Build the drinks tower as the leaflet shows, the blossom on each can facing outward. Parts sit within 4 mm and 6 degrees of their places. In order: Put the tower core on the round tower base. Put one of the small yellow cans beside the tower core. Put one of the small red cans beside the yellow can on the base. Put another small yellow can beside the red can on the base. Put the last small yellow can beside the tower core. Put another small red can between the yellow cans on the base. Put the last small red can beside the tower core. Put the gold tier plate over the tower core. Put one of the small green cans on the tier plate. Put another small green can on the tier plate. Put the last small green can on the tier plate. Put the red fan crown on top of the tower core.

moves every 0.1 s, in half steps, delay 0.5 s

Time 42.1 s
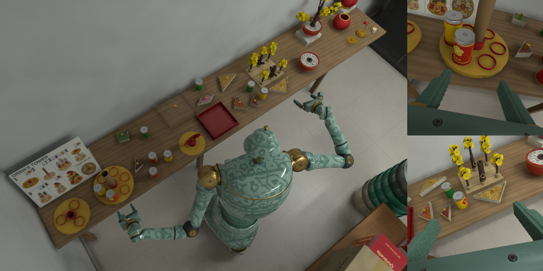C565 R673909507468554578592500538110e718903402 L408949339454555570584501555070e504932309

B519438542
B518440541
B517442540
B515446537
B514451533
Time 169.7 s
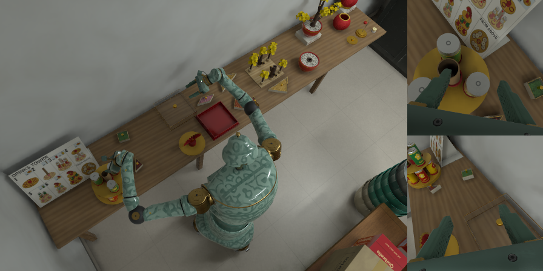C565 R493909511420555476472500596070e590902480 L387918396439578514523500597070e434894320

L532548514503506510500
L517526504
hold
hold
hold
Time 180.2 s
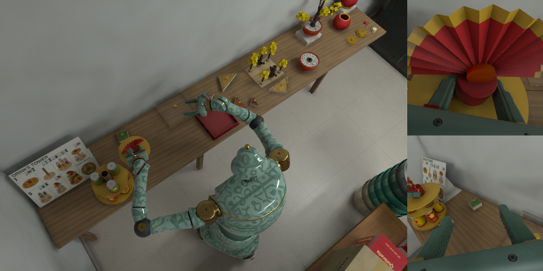C565 R488889470407537507507500600070e597912462 L418911417466556576591500541051e443888303

B499552501
B499552500
B500548500
B500543500
B500535500
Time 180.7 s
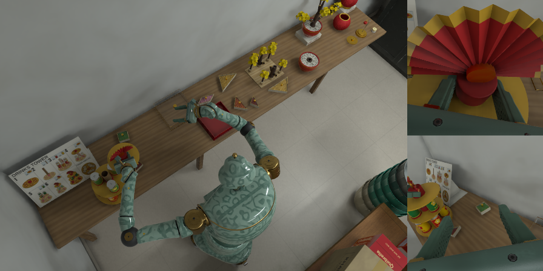C565 R472889458407537507507500600070e583912451 L401911404466556576591500541051e429888293

B499526500
B500514500
hold
hold
hold
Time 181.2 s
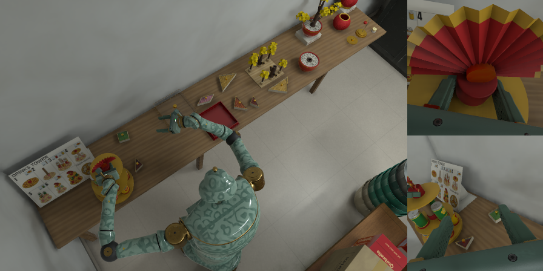C565 R451889442408537507507500600070e561912435 L380912389466556576591500541051e408888277

hold
hold
hold
hold
L507498495500498500506
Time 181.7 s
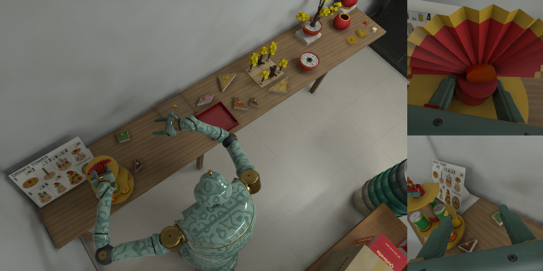C565 R447889440407537507507500600070e555912431 L376911386466556576591500541051e402888272

L511504492500496500500
L509530495
L504556497
L500548500
L500522500
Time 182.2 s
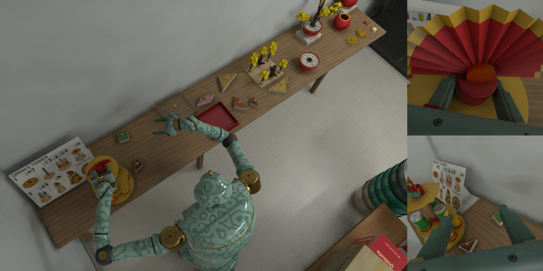C565 R447889440407537507507500600070e555912431 L376911386466556575591500541051e402888272

L502512500
L502514500
L500520500
L500526500
L502524498
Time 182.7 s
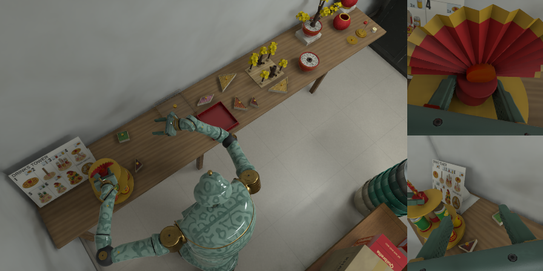C565 R447889439407537507507500600070e555912431 L377921385465556575590500543051e402890272

L502518498
L502510500
L502506500
hold
L500500498
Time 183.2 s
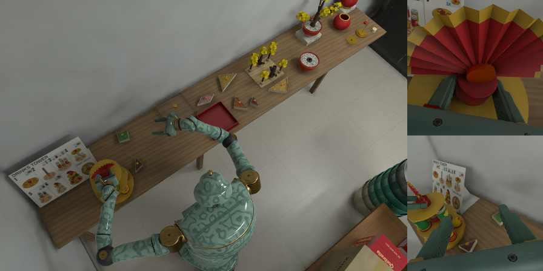C565 R447889439407537507507500600070e555912431 L377926385465556575590500543051e403892272

hold
hold
L500498498
L499498496
hold
L502498498500500500517
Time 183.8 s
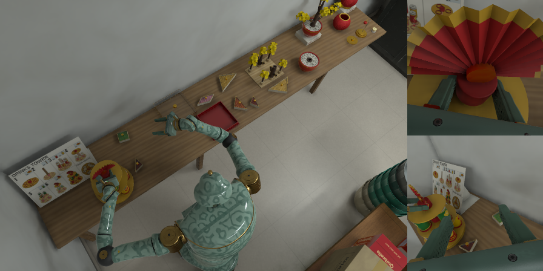C565 R447889439407537507507500600070e555912431 L378929385465556575590500543051e403893272

hold
hold
L500500500
hold
hold
hold
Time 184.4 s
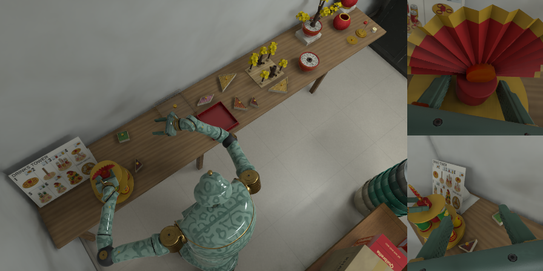C565 R447889439407537507507500600070e555912431 L377929385465556575590500543068e403893271

L511492478
L524484456
L541476446
L556470454500502500500
L573470476500508500500
L587478500500512500500
L596494523500518500500
L602510536502522500500
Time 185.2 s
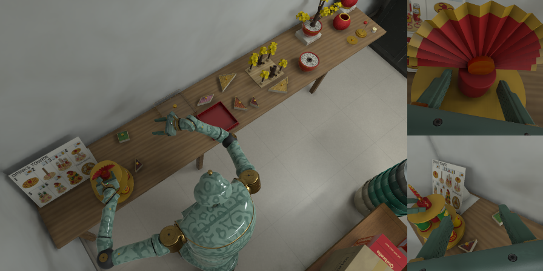C565 R447889440407537506507500600070e555912431 L380927380465556575590500543068e404891267

L601524545502524500500
L594534552502522500500
L580536566500520500500e485530579
L567534578500518500500
L554534581502516500500
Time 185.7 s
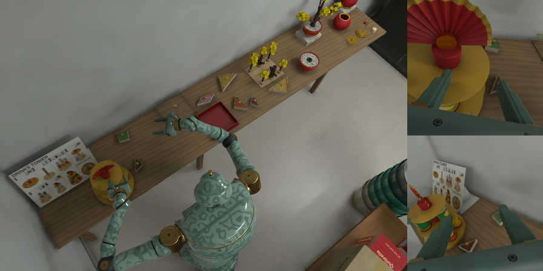C565 R447889439407537507507500600070e555912431 L400922376471556578594500535068e405889262

L542540573500512500500
L532538554
L521532535500502500500
L510520517
hold
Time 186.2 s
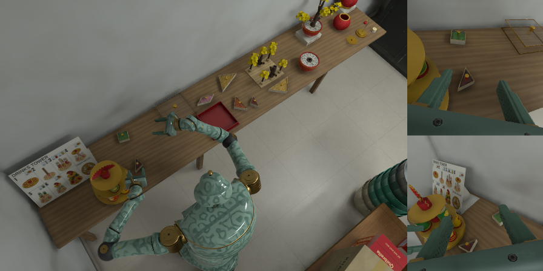C565 R447889439407537507507500600070e555912431 L423930392486555582599500516068e402897280

hold
hold
L500498500
hold
hold
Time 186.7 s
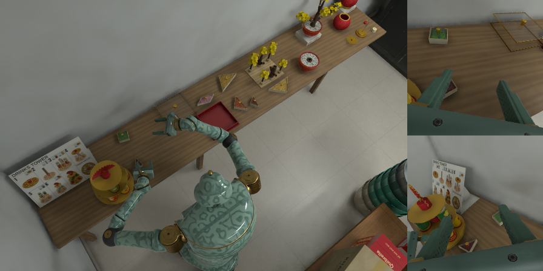C565 R447889440407537507507500600070e555912431 L431939405491555583599500511068e403905295

L498498498
hold
L500498500
hold
hold
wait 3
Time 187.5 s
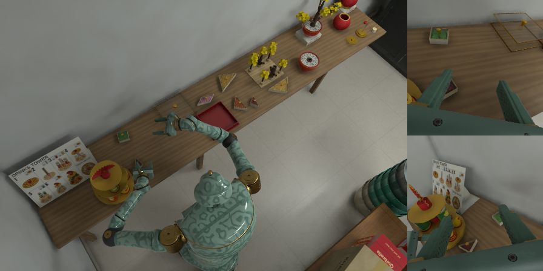C565 R447889439407537507507500600070e555912431 L430939405491555583599500511068e403905295

hold
hold
hold
hold
hold
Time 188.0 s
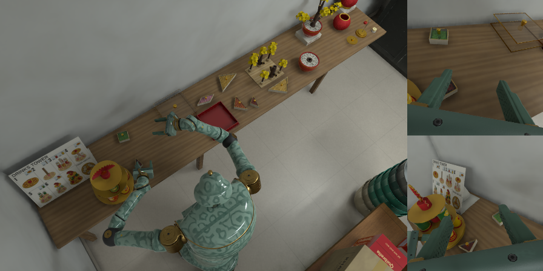C565 R447889439407537507507500600070e555912431 L430939405491555583599500511068e403905295

hold
hold
hold
hold
hold
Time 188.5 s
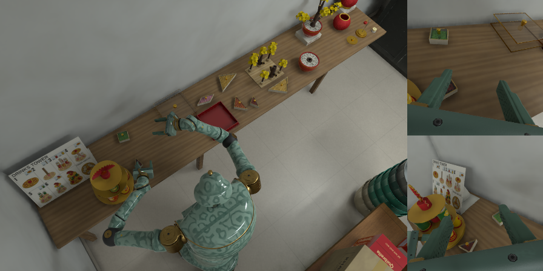C565 R447889439407537507507500600070e555912431 L430939405491555583599500511068e403905295

done
